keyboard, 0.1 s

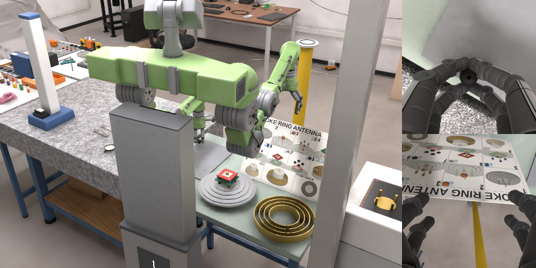R 353 795 1580, 0 100 0, -88 0 47, 100, tips 18 -58 146, 18 58 147, -18 58 147, -18 -58 147. L -33 1094 1808, 0 100 0, 1 0 -100, 0, tips 18 5 147, 18 -6 147, -18 -6 146, -18 6 146. Base. Camera 1139, -1 50 86, 100 2 0

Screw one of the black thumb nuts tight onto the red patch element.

L> d6 r15 s13 q2
